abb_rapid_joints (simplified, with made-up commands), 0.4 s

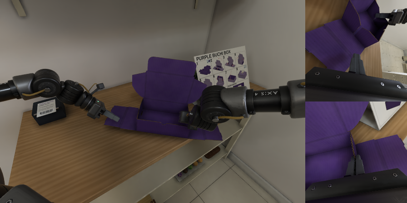R joints 107 -3 -119 95 -48 -28 -8, 620 62 44, 65 26 -71, 28 -96 -9, 2. L joints 104 82 -107 117 -43 22 -80, 469 356 71, 30 -66 -68, -62 -68 38, 0. Torso joints 650. Base. Head 23 37. Camera 130 34 500, 73 31 -61, 39 -92 0
T_ROB_R: MoveAbsJ [107.3,-2.6,-118.6,95.2,-48.0,-28.3,-8.1], v10, fine, tool0;
T_ROB_R: g_MoveTo 2.4;
T_ROB_L: MoveAbsJ [103.5,81.6,-106.9,116.6,-43.5,22.0,-80.2], v10, fine, tool0;
T_ROB_L: g_MoveTo 0.0;
Set_torso [650.2];
Set_base [0.0,0.0,0.0];
Set_head [23.1,37.3];

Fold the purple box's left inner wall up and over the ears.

T_ROB_R: MoveAbsJ [107.2,-2.5,-118.6,95.1,-47.7,-28.3,-8.2], v10, fine, tool0;
T_ROB_R: g_MoveTo 0.0;
T_ROB_L: MoveAbsJ [101.2,88.8,-105.6,117.7,-38.5,18.8,-62.3], v100, fine, tool0;
T_ROB_L: g_MoveTo 0.4;
